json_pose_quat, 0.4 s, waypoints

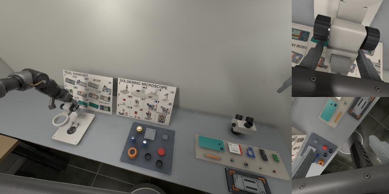R 390 -409 1371, 0 0 -100, -77 -64 0, 110. L 576 571 992, 26 -3 -96, 12 99 0, 64. Base. Head 7 48. Camera 128 10 1628, 66 8 -75, 12 -99 0
{"right": {"position": [0.390, -0.409, 1.371], "rotation": [0.002, 0.906, -0.423, 0.000], "gripper": 0.110}, "left": {"position": [0.576, 0.571, 0.992], "rotation": [0.134, 0.058, 0.989, -0.008], "gripper": 0.064}, "base": [0.000, 0.000, 0.000], "head": [0.120, 0.846]}

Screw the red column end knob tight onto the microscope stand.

{"left": {"position": [0.575, 0.567, 1.050], "rotation": [0.129, 0.067, 0.989, -0.006], "gripper": 0.059}}
